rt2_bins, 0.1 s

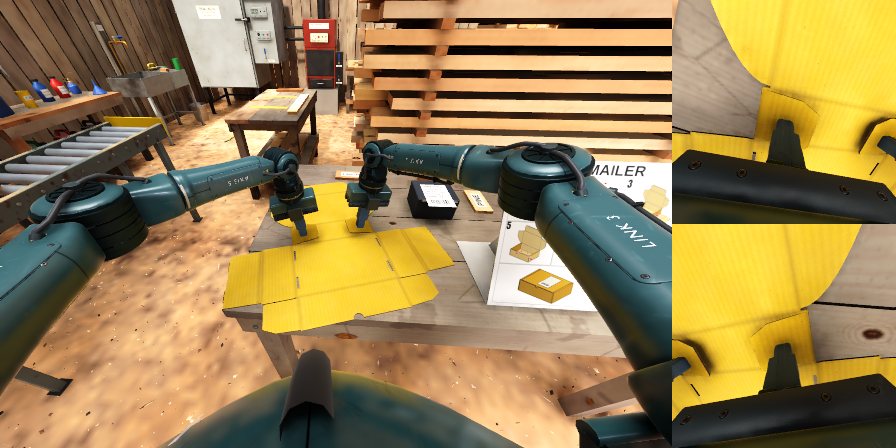R 599 -120 22, -2 15 -99, 13 -98 -15, 0. L 578 46 22, 2 -13 -99, 13 -98 13, 0. Base. Camera 113 -7 450, 75 -6 -66, -9 -100 0

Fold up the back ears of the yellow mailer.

0 128 128 129 128 128 128 255 128 128 129 128 128 128 254 128 128 128
